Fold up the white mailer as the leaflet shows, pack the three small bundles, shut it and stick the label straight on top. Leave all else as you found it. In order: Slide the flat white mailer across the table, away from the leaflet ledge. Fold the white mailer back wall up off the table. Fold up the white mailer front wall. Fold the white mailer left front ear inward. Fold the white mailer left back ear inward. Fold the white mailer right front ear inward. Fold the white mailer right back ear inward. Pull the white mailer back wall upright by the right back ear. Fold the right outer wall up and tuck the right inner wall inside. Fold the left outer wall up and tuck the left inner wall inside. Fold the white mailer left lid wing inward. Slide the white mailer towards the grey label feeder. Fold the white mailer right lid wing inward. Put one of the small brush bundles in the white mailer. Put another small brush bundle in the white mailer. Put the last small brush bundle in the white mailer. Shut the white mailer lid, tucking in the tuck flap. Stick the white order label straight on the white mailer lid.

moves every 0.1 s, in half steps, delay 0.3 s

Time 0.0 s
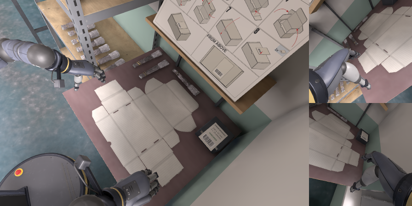C561 R503640256500600500589500545096t515488623i521606624m504606625r487607622l472604602e477640181 L451655353500600500411500455096t515512623i521394624m504394625r488393622l472396602e367642380

hold
B495500506
B483500521
L496498501 B468499539
R490494502 B459498551
L488494500 B458498551
R498498500 B466499540
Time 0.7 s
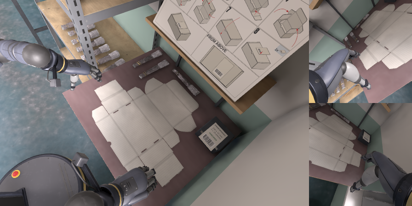C561 R499641260499600500587501549096t515488623i521606624m504606625r487607622l472604602e475640182 L444656355499600500413499451096t515512623i521394624m504394625r488393622l472396602e361642378

B482499521
R510506498 L510504500
R510506500 L512506502
hold
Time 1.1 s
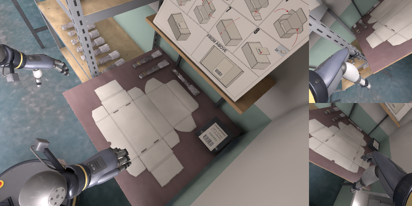C561 R479639270501600500579499561096t515488623i521606624m504606625r487607622l472604602e468640192 L411654356501600500421501439096t515512623i521394624m504394625r487393622l472396602e324642368

hold
hold
hold
hold
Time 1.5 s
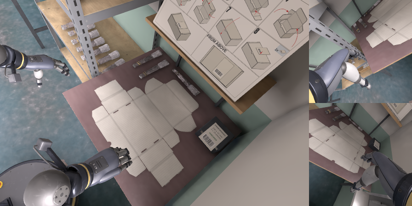C561 R481640270500600500580500560096t515488623i521606624m504606625r487607622l472604602e468640191 L413655357500600500420500439096t515512623i521394624m504394625r488393622l472396602e326642368

L500500500
hold
hold
Lt507496501i500497499m500499500
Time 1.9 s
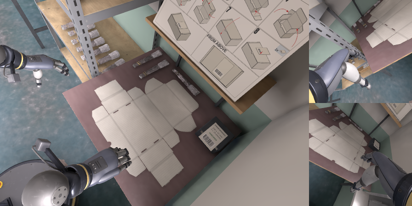C561 R481640270500600500580500560096t515488623i521606624m504606625r487607622l472604602e468640191 L413655357500600500420500439096t515512623i521394624m504394625r488393622l472396602e325642368

Lt537473501i501491496m500491499r500496499
Lt557443487i503475486m500478495r498487495l497496497
Lt549419467i505470479m500461483r496472485l494491493
Lt510414453i505473478m500465479r496470480l490484486
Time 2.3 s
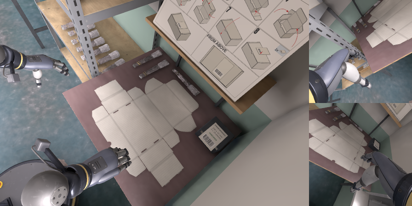C561 R481640270500600500580500560096t515488623i521606624m504606625r487607622l472604602e468640191 L413655357500600500420500439096t520509624i521393624m504393625r487393622l472396602e325642368

Lt485440464l491484485
Li501495495m500492492l494492492
Lt488490495i500498497m501499500
Lt494502505i501506505m500525517r500511509l499502501
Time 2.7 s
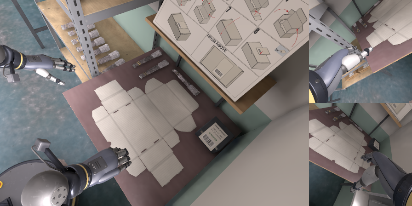C561 R481640270500600500580500560096t515488623i521606624m504606625r487607622l472604602e468640191 L413655357500600500420500439037t570408581i526362603m504350605r483360602l463383592e325642368

Lt491511513i502516512m501583518r503557521l503526514
Lt484517516i503518513m501607477r506597494l512566505
Lt478518512i502519510m501578442r506586451l516577471
Lt484512506i501511504m501529446r504544440l511550452
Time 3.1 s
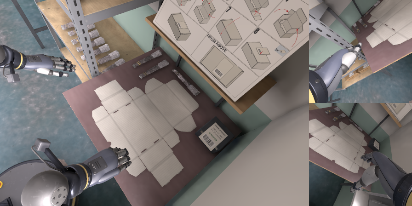C561 R480640270500600500580500560096t515488623i521606624m504606625r487607622l472604602e468640191 L413655357500600500420500439020t557401580i527367608m504364617r483366607l461384593e325642368

Lt491506501i500506501
Li500501499m500499493r500499489l503499483
Lt500502501r500499497
Rm500498500 Lt500501500l500500498
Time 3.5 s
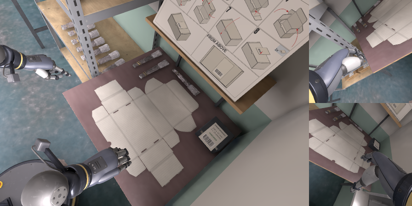C561 R480640270500600500580500560096t515488623i521606624m504606625r487607622l472604602e468640191 L413655357500600500420500439000t534420595i529391622m506460566r490463562l478464561e325642368

Ri498500500m500481499r500489501l500498501 Lr500500499l500499499
Ri496500500m500456485r500458494l502476507
Ri495500500m502445462r502437467l506446496
Rm502460457r503450448l507439468
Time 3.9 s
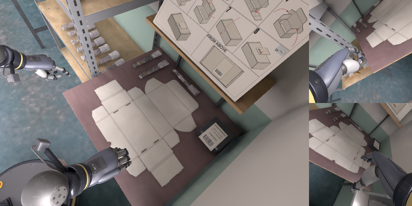C561 R480640270500600500580500560096t515488623i521606624m504605625r487606622l472604602e468640191 L413655357500600500420500439000t533422595i529391621m505460564r490462559l478463555e325642368

Ri498500500m502483470l505462455
Rm501496487l501489465
Rm500499494l500500486
Rm500500495r500501495l501500495
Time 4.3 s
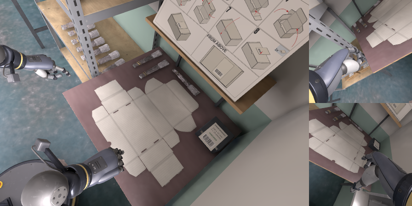C561 R480640270500600500580500560072t515488623i516604624m506545585r490540580l478541586e468640191 L413655357500600500420500439000t533421594i529391621m505460564r490462559l478462555e325642368

R523512504498498500500l501501497e502488486 L523508503500502500500
R556532511496492503500r500500498l501500499e501488480 L558520509500508500500
R581546516497490505500r500500499l500501499e498500488 L583528511502510500500
R590550516497490505500 L589530512502510498500
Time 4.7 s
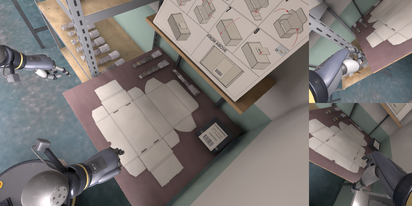C561 R482641271500600499579500561072t515488623i515605624m506544575r490540567l479538561e468639190 L415656357500600500420500440000t533421594i529391621m505460564r490462559l478462555e327643368

R588548517497490505500 L587530513502512498500
R584546517498488502500 L585530515502512498500
R584546517498488502500e499514533 L585528515501510496500
R586548517496490503500 L587528513501510496500
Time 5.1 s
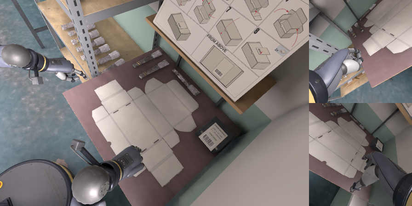C561 R498649274497600496575505566072t515488623i515606624m506544574r490540566l479539560e468639190 L431661359500600500416500446000t533421594i529391621m505460564r490462559l478462555e337645366

R586548517496490503500 L587528513502510498500
R586546517496488503500 L585530515502510498500
R584546517496490503500 L583528513502510498500
R582544517496490503500 L581526512501510496500
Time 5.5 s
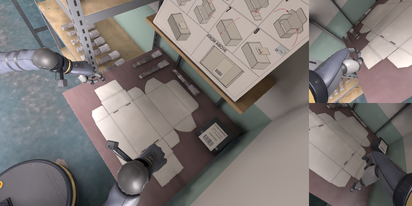C561 R519661278493600493568510573072t515488623i515606624m506544574r490540566l479539560e469640199 L452668363501600501411501454000t533421594i529391621m505460564r490462559l478462555e354646360

R569538515498490500500 L571522511501510496500
R548526511498494500500 L550518508
R527514506 L529508504502504498500
R511504504500498498500 L511502502
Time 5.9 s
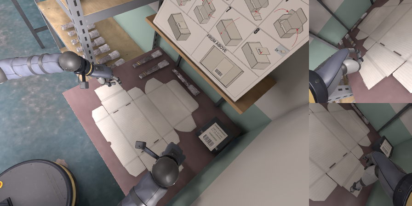C561 R534669281491599490562513577072t515488623i515606624m506544574r490540566l479539560e469637211 L468674365502600501408503460000t533421594i529391621m505460564r490462559l478462555e364645354

hold
R500500500
hold
hold
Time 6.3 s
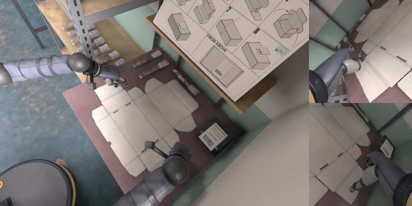C561 R539672282491599489560514578072t515488623i515606624m506544574r490540566l479539560e468631220 L473676366503600502407504462000t533421594i529391621m505460564r490462559l478462555e370643350

hold
Le505508495
Le510522484
L502500498e512530476
Le514528473
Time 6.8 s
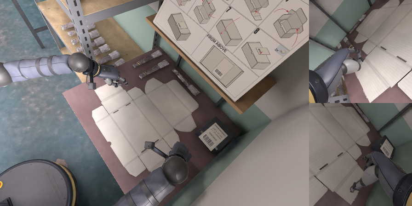C561 R540672282492599489561514578072t515488623i515606624m506544574r490540566l479539560e468632220 L473676366503600502407504462000t533421594i529391621m505460564r490462559l478462555e370644350

Le514528473
Le514526472
L498500500
hold
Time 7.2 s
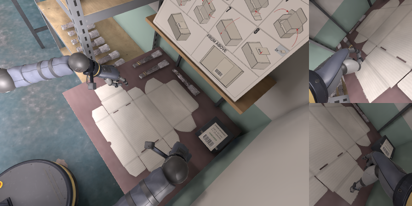C561 R540672282492599489561514578072t515488623i515606624m506544574r490540566l479539560e468632220 L473676366503600501407504462000t533421594i529391621m505460564r490462559l478462555e372649346

hold
L500500500
hold
hold
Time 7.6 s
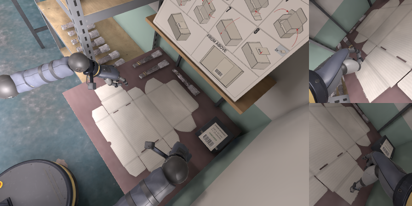C561 R540672282492599489561514578072t515488623i515606624m506544574r490540566l479539560e468632220 L473676366503600502407504462000t533421594i529391621m505460564r490462559l478462555e374652342

R500514500 L502514500
R502534500 L502534500
R502540500 L502540500
R500530500 L502530500
R500520500 L500520500
R500516500 L498516500
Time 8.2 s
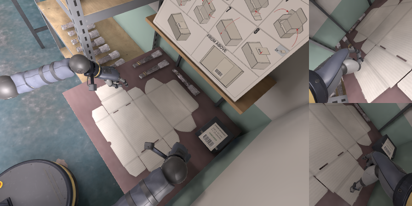C561 R540676282492599489561514578072t515488623i515606624m506544574r490540566l479539560e467633221 L473679366504600502407504462000t533421594i529391621m505460564r490462559l478462555e374654342

R498512500 L498512500
L500508500
L500506500498498502500
hold
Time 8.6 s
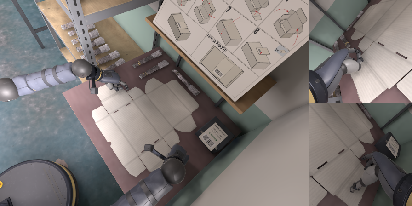C561 R540681282492599489561514578072t515488623i515606624m506544574r490540566l479539560e467635221 L474684366504600502407504462000t533421594i529390621m505460564r490462559l478462555e373656341

hold
R494504499 L499504494
R484500501 L496500485
R467500493 L478500477
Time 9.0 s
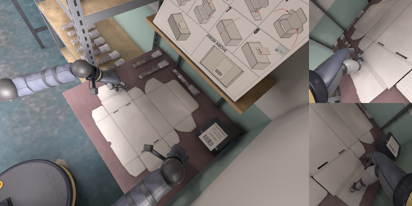C561 R540681282492599490561513578072t515488623i515606624m506544574r490540566l479539560e467636220 L474684366504600501408504462000t533421594i529390621m505460564r490462559l478462555e373656341

R447500484 L454500475i500502501
R436500478i501498501 L439500475
R433500476e497530428 L436500478
R435500476 L436502478i500502501
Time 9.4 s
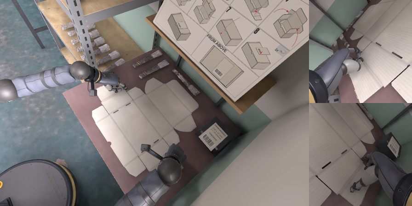C561 R536681281492599489561513578072t515488623i515607623m506544574r490540566l479539560e467640215 L472684363504600501408504461000t533421594i529389621m505460564r490462559l478462555e371658341

R436502478 L436502478
R436502478 L436500478i500503501
R434502478 L436500480
R435500484 L437502484500500502500
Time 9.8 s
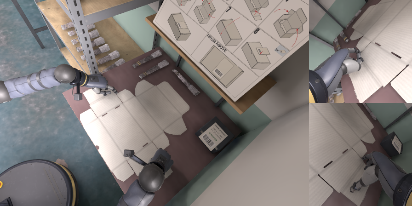C561 R522681276492599489561513578072t515488623i515606624m506544574r490540566l479539560e466647199 L458684358504600502408504461000t533421594i528389621m505460564r490462559l478462555e359667344

R434500492 L438502490503496504500
R436502506 L437500500505492505500i501502501
R438502520 L441500511507488507500
R442500529 L444500519509486507500
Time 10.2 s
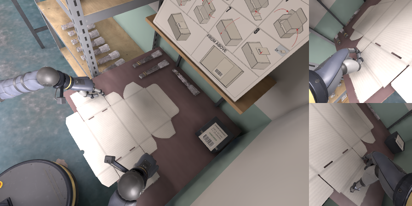C561 R506681272492599489561513578072t515488623i515606624m506544574r490540566l479539560e463652187 L442684353504600502408504461000t533421594i528390621m505460564r490462559l478462555e345673346

R445502535 L449500524511484506500i500501500
R456502531 L461502522509486507500
R471502523 L476502518507490505500i499501500
R488502514i502499500 L489500510503494504500
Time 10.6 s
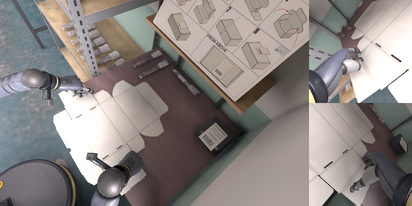C561 R494681275492599489561513578072t515488623i515605624m506544574r490540566l479539560e463653187 L431684355500600508411504454000t533421594i529391622m505460564r490462559l478462555e338674347

R497500507i502500500
hold
R500502500 L500502500
Li499500500
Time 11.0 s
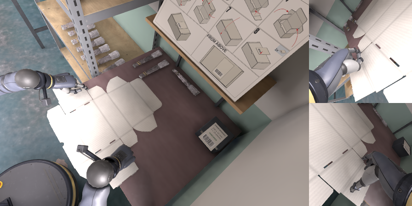C561 R488681280492599489561513578071t515488623i515605624m506544574r490540566l479539560e462655191 L425684359497599513415504447000t533421594i529391621m505460564r490462559l478462555e335674348

hold
Li500500501
hold
Li501500500
Li501499499
Ri500501499
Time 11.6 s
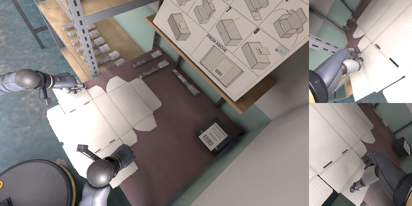C561 R488681280492599489561513578071t515488623i516605624m506544574r490540566l479539560e462655191 L424684359496599513415503447000t533421594i528390621m505460564r490462559l478462555e335674348

Ri500500499 Li501500500
R500500500i500499500 L500500500
R500492500i500497501e502486500 L500492500e504494497
R500476500i501495502e502470500 L500476500i500501500e502478498
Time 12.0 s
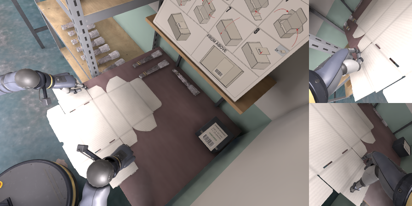C561 R488681280492599489561513578071t515488623i516605624m506544574r490540566l479539560e462655191 L424684359496599513415503447000t533421594i529390621m505460564r490462559l478462555e335674348

R500458500i500498501e502458500 L500458500e502462500
R500448500i500502500e502454502 L500448500e504454501
R500448500i499504499e502454502 L500448500i500499500e504454501
R500454500e500456502 L500454500e502456502
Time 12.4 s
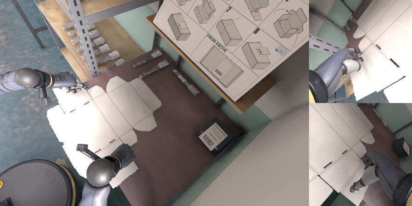C561 R488677280491599489561514578070t515488623i516602624m506544574r490540566l479539560e463650191 L424680359496599512415503447000t533421594i529391622m505460564r490462559l478462555e335669348

R500462500e500460500 L500462500e500460500
R500472500e498466498 L500472500e495464497
Re498480498 Le495480497
hold
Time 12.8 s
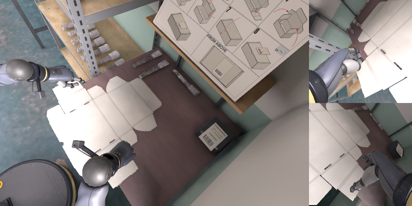C561 R488668280492599489561514578071t515488623i515605624m506544574r490540566l479539560e463642192 L424670359496599512415503447000t533421594i529390621m505460564r490462559l478462555e336662348

hold
hold
hold
hold
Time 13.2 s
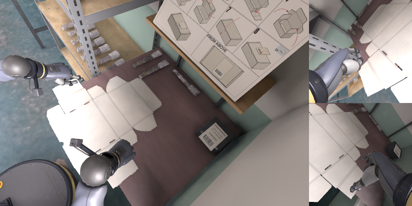C561 R488664280492599489561514578072t515488623i515605624m506544574r490540566l479539560e463637191 L424667359496599512415503447000t533421594i529390621m505460564r490462559l478462555e335657348

B493500500
B482500500
B477500496
B484500491
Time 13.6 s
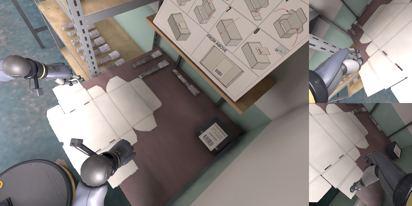C561 R488664280492599489561514578072t515488623i515605624m506544574r490540566l479539560e463637191 L424667359496599512415503447000t533421594i529390621m505460564r490462559l478462555e335657348

hold
L509506503500500502500
hold
hold
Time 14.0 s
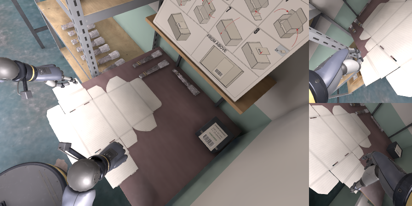C561 R480663276492599489560513579072t515488623i515605624m506544574r490540566l479539560e457637188 L416666355496599513416504446000t533421594i529390621m505460564r490462559l478462555e328657343

hold
hold
hold
L502502502
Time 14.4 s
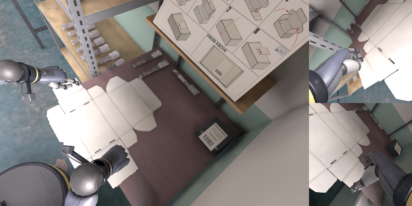C561 R482664276491599489561514578072t515488623i515605624m506544574r490540566l479539560e457637186 L419667355495599513415503447000t533421594i529390621m505460564r490462559l478462555e330657344

hold
hold
hold
hold
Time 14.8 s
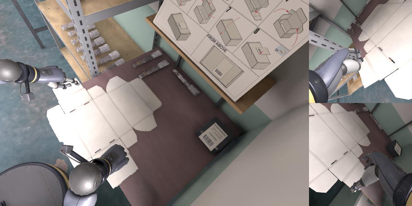C561 R482664276491599489561514578072t515488623i515605624m506544574r490540566l479539560e457637187 L419667355495599513415503447000t533421594i529390621m505460564r490462559l478462555e329657344

R525506504511490494500t500503501i500497501 L497502480498504500500
R548510509522482486500t500504501i500493502 L493504459496508499500
R558514507526478484500t500504501 L494506448496510499500
R560514509526478486500t500507501i500493501 L496504448496510501500
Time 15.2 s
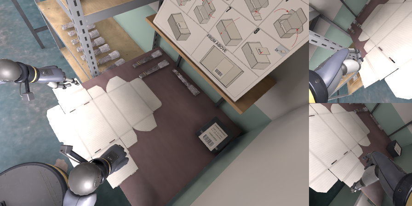C561 R482664276492599489561514578072t515488623i515605624m506544574r490540566l479539560e457637187 L419667355496599513415503447000t533421594i529390621m505460564r490462559l478462555e329657343

R559512513527486492500t500506500 L494506448496510501500
R555506514527494502500t500505500i500497500 L494510446496510499500
R538500512520506513500t500504501i500496501l500500499 L495510454496508499500
R524494512514516524500t500514501i501485501m500500497r500500497l500500498 L496508464496508501500
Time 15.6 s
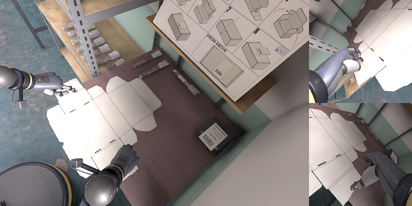C561 R494667278502600506548494587062t515493624i515598626m506544574r490540566l479539560e455639182 L417668345497599510412502453000t533421594i529390621m505460564r490462559l478462555e328660341

R518492513511520529500t500503500i500498500m501500500r500500499l500500499 L495508468498508500500
R518492511511520529500t500515500i500488500m500500499r500500499l500500499 L495508468498506500500
R518494509511522529500t499496499i499506499m500500502r500500502l500500501 L497508468496506501500
R518492509511522529500t500506500i500493500m500500499r500500499l500501500 L497508468496506499500
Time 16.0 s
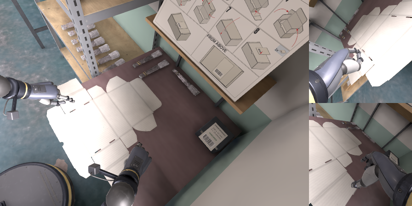C561 R503667282494597521552485584050t515502625i515590627m506544573r490540566l479539559e455641184 L416670335498600508409501459000t533421594i529390621m505460564r490462559l478462555e328662339

R516492512511520529500t500495499i500505499m500500501r500500501l500500501 L497508468498506498500
R516492512509520529500t501509499i501493499m500500499r500500499l501500500 L495508468498506500500
R516494510509520529500t500496499i500504499m500500501r500500501l500500501 L495508468498506500500
R518496509511520529500t500499500i500501500 L497508468498506500500
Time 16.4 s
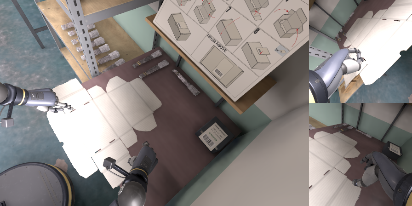C561 R506665285475591533569493572040t515509625i515584626m506544573r490540565l479539559e455641190 L416672327499600506407501463000t533421594i529390621m505460564r490462559l478462555e327665336

R516494510511520529500 L497508468496506501500
R516494510511520529500 L497506468496506499500
R516494510511520529500i500499500 L495506468498506498500
R516494510511522529500t500503500i500497500 L495508468498506500500
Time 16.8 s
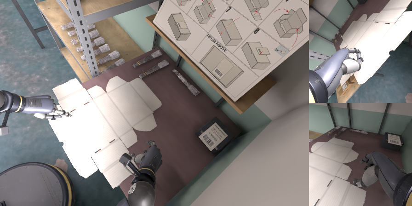C561 R509664288462582543578503562041t515508624i515586626m506544574r490540566l479539560e456641194 L415674321499600505406500467000t533421594i529390621m505460564r490462559l478462555e327666334

R516494510511522529500t500504500i500497500 L495510468498506500500
R516494512511520529500t500504500i500496500 L497508468498506500500
R514496512508520527500t501517498i501484498m500500498r500500498l501500498 L497506468496508499500
R514496510508520527500t500503500i500496500m500500501r499500500l501500500 L497508470
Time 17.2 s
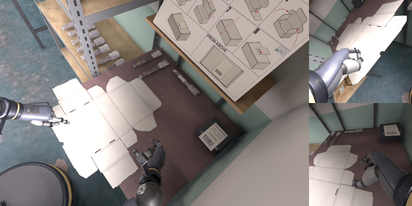C561 R512662290453569556585517550040t515509625i515585626m506544574r490540566l478539560e456640198 L414675314499600502404500472000t533421594i529390621m505460564r490462559l478462555e327668332

R512500512511520529500t500503500i500496500m500500501 L497512478498504500500
R510502515511520529500t499495500i499505500r500500501l500500501 L498514488
R509506517511520529500 L499518496
R507508519511520529500t499500500i500499500 L500518500
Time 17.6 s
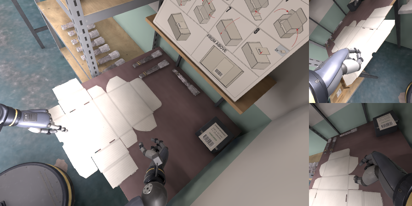C561 R515660293449554568586533539023t516520624i516573625m506544573r490540565l479539559e456640202 L413677307500600500403500476000t533421594i529390621m505460564r490462559l478462555e327670329

R505508519511520529500t500507500i500492500m500500499r500500499l500500499 L500518500
R505508519511520529500t500502500i500498500m499500500r500500501l501500500 L500518500
R507508517509522529500r500500501l501500500 L500518502
R505508519509520529500t500502500i500499500 L500518502
